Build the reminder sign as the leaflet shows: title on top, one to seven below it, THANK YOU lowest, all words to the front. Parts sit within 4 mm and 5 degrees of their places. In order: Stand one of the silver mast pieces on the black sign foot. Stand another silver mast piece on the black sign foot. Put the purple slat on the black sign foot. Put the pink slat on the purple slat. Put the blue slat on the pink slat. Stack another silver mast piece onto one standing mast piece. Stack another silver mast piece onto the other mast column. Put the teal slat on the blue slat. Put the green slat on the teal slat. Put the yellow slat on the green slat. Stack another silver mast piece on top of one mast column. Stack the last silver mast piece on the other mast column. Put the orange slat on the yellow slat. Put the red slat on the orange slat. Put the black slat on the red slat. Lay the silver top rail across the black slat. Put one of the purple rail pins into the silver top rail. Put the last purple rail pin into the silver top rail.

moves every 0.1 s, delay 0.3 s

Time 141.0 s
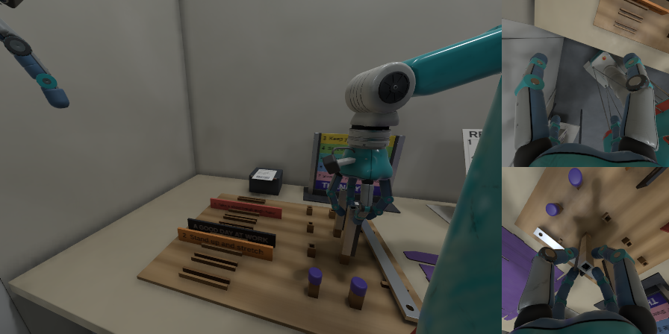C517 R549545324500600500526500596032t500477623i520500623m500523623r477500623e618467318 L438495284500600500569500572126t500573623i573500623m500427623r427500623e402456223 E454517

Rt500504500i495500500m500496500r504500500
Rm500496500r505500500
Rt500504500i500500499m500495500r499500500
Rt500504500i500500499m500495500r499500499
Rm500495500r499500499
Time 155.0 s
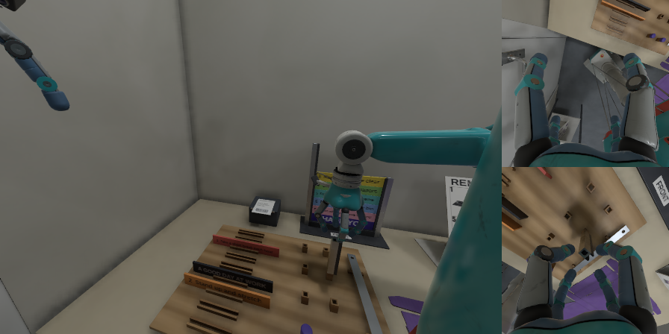C517 R555571344500600500596500472045t500471623i529500623m500529623r471500623e619508309 L437495284500600500569500572126t500573623i573500623m500427623r427500623e403455222 E454517

hold
hold
R501506500t500506499i496500500m500496500r504500500e497512494
R502514501500499500500e495521489
R502516500r504500500e495519490
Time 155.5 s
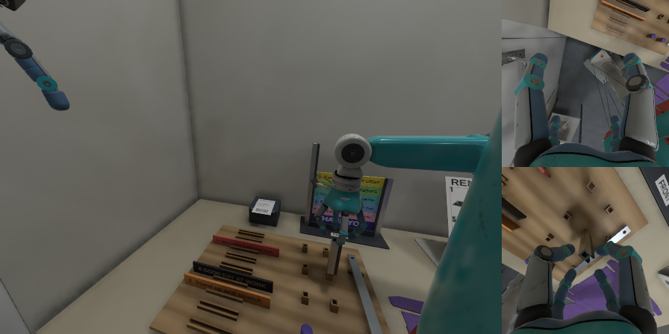C517 R555572344500600500596500473045t500471623i529500623m500529623r471500623e618511308 L437495284500600500569500572126t500573623i573500623m500427623r427500623e403455222 E454517

R501513499t500504500i496500500m500496500r504500500e495516492
R500509499t500504500i496500500m500496500r504500500e495514492
R500506500i496500500m500496500r504500500e495511494
Rt500504500i496500500m500496500r504500500e497506496
Rt500504500i496500500m500496500r504500500
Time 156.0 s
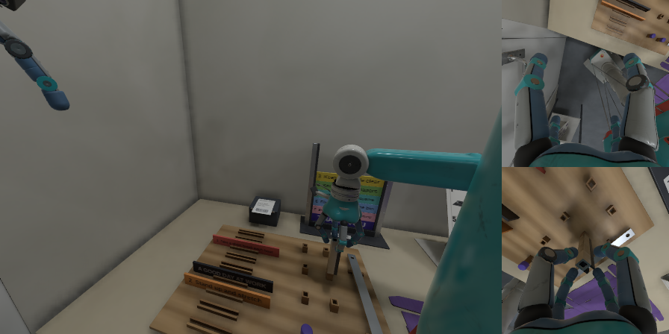C517 R556579344500600500596500473034t500477623i525500623m500525623r475500623e616519304 L437495284500600500569500572126t500573623i573500623m500427623r427500623e403455222 E454517

Rt500504500i496500500m500496500r504500500
Rt500504500i496500500m500496500r504500500
Rt500504500i496500500m500496500r504500500
Rt500500501i496500500m500498500r504500500
Rt500499500i496500500m500501500r505500500
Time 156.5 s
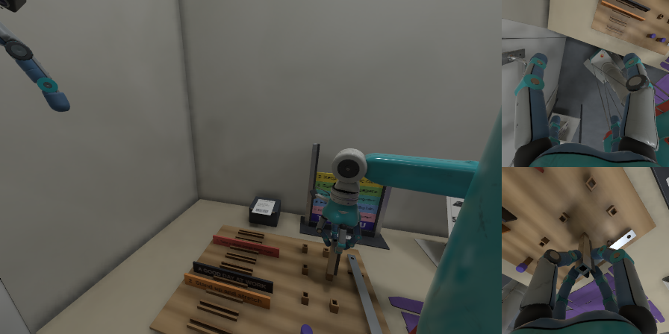C517 R556581345500600500596500473023t500483623i519500623m500520623r481500623e615523302 L437496284500600500569500572126t500573623i573500623m500427623r427500623e403456222 E454517

Ri496500500r505500500
Ri495500500r505500500
Ri495500500r505500500
Rt500502499i497500499m500496499r503500499
Rt500508497i490500494m500489495r511500494
